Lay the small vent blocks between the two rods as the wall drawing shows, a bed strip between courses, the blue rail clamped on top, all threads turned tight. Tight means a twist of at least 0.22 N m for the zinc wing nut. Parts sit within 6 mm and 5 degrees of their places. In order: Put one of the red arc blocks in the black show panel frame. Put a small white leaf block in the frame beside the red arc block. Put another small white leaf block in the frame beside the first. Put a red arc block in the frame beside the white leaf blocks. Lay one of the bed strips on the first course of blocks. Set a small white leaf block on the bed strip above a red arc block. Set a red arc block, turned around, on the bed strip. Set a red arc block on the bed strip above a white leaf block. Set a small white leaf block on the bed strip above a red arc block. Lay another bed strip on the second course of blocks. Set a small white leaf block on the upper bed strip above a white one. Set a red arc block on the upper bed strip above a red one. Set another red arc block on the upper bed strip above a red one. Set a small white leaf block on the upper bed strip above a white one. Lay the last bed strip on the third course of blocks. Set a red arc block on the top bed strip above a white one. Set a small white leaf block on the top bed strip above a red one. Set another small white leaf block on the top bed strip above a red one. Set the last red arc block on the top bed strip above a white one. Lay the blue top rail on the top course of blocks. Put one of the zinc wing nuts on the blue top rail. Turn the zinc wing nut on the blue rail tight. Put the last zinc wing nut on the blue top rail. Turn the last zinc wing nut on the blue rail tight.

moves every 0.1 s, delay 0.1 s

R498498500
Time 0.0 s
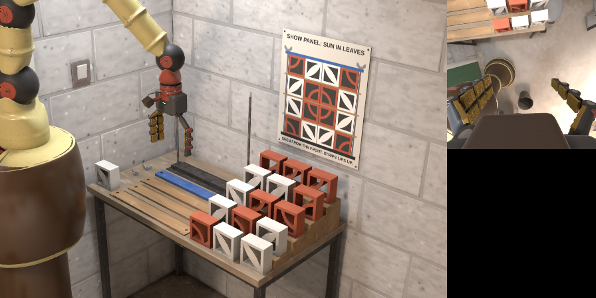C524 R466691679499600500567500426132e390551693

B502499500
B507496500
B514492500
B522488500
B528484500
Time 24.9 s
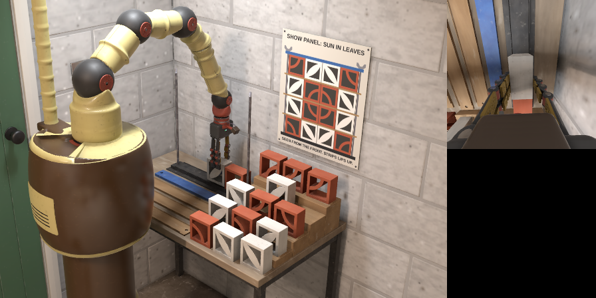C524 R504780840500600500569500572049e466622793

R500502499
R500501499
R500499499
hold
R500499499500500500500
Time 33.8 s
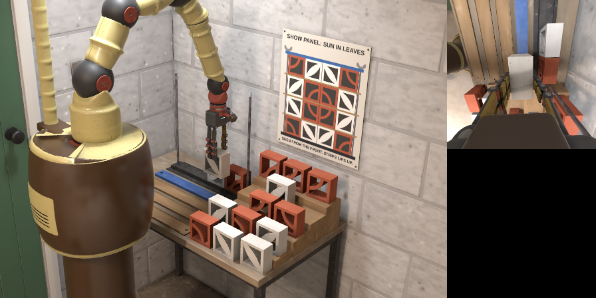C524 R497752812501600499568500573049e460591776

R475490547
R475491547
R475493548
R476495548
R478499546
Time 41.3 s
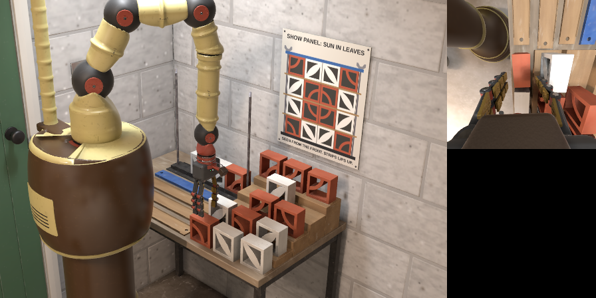C524 R490773735500600500566500575069e483600733

Re480504496
Re481503496
hold
hold
R499506500
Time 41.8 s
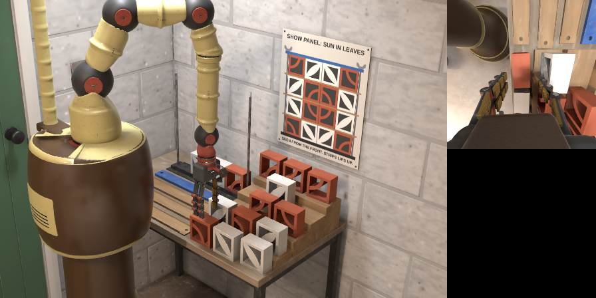C524 R490773735500600500567500575069e482600733

R498514501
R497522501
R498524501
R498520500
R499513500
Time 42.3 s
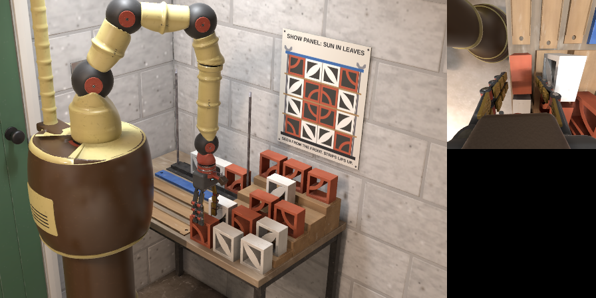C524 R489783735499600500567500575069e485611734

R499505500
hold
hold
R499498500500500500469
hold
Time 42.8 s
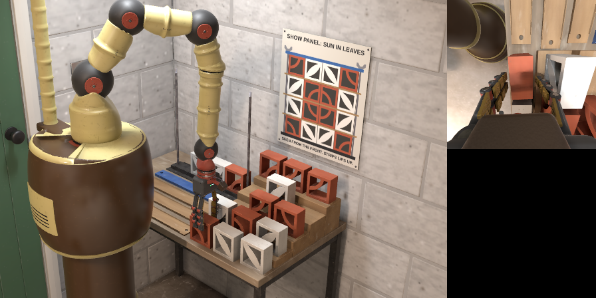C524 R489786735500600500567500575069e485612734

hold
R499499500
hold
hold
hold
hold
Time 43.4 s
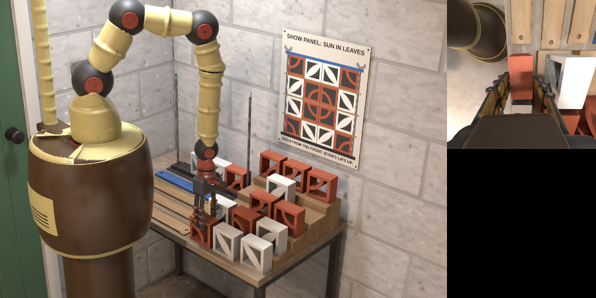C524 R490786735500600500567500575049e485612734

hold
hold
hold
hold
R499497500
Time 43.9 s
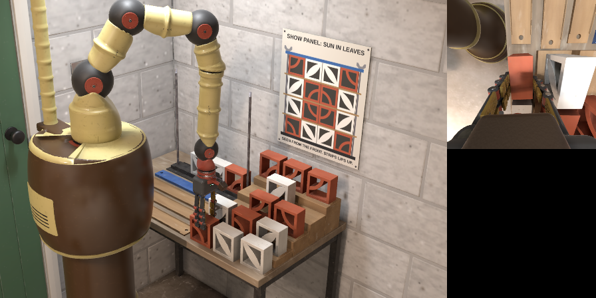C524 R490786735500600500567500575049e485612734

R499492500
R499485501
R494477505
R488471511500501500500
R480471522
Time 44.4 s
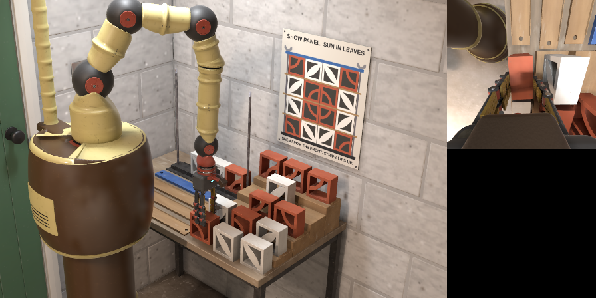C524 R488780737500600500567500574048e481605736

R475473532500502500500
R473477539
R475479543
R478481546501501501500
R483482548
